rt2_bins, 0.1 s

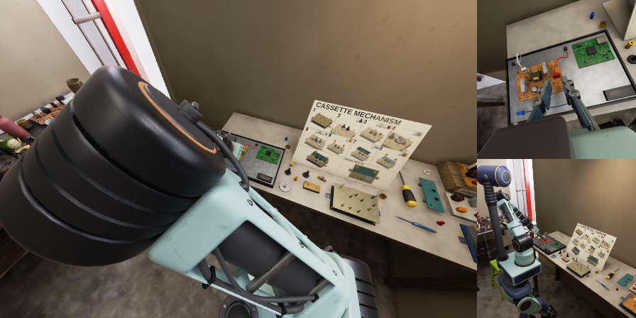R 419 337 897, 61 -1 -79, -2 -100 0, 27. Base. Camera -11 163 1462, 56 22 -80, 37 -93 0

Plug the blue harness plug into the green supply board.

0 122 130 142 130 129 127 200 128 128 128
